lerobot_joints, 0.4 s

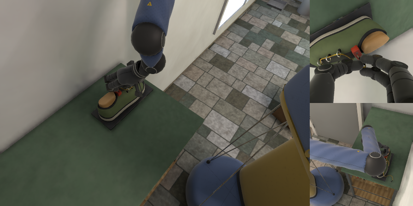R joints 99 39 -124 123 -71 -46 150, 731 -268 151, 57 -21 -80, 78 45 43, 0, tips 0 -7 159, 15 7 161, -15 7 158. Torso joints 825. Base. Camera 585 218 792, -2 -54 -84, -100 -4 5
{"j1.pos": 98.8, "j2.pos": 39.5, "j3.pos": -124.1, "j4.pos": 123.4, "j5.pos": -70.8, "j6.pos": -45.9, "j7.pos": 150.1, "grip.pos": 0, "thumb_x.pos": 0.0, "thumb_y.pos": -7.0, "thumb_z.pos": 158.7, "index_x.pos": 15.2, "index_y.pos": 6.8, "index_z.pos": 161.1, "middle_x.pos": -15.2, "middle_y.pos": 7.0, "middle_z.pos": 157.9, "t1.pos": 824.6, "forward.pos": 0.0, "left.pos": 0.0, "turn_left.pos": 0.0}

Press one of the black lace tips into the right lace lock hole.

{"j1.pos": 98.5, "j2.pos": 38.8, "j3.pos": -124.4, "j4.pos": 123.9, "j5.pos": -71.8, "j6.pos": -47.3, "j7.pos": 151.6, "grip.pos": 0, "thumb_x.pos": 0.0, "thumb_y.pos": 1.0, "thumb_z.pos": 153.7, "index_x.pos": 15.2, "index_y.pos": -2.1, "index_z.pos": 156.3, "middle_x.pos": -15.2, "middle_y.pos": 5.8, "middle_z.pos": 157.2, "t1.pos": 824.6, "forward.pos": -0.1, "left.pos": 0.1, "turn_left.pos": 0.0}
